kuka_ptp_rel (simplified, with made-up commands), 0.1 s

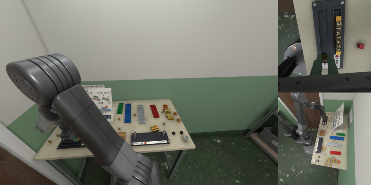R joints -65 37 96 0 48 154, 310 380 70, 0 -1 -100, 100 2 0, 12. Torso joints 418. Base. Camera -82 -4 678, 83 -6 -56, -7 -100 0

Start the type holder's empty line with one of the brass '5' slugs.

PTP_REL {A1 -0.06, A2 0.16, A3 -0.07, A4 0.00, A5 -0.09, A6 0.06}
GRIP(0.0)
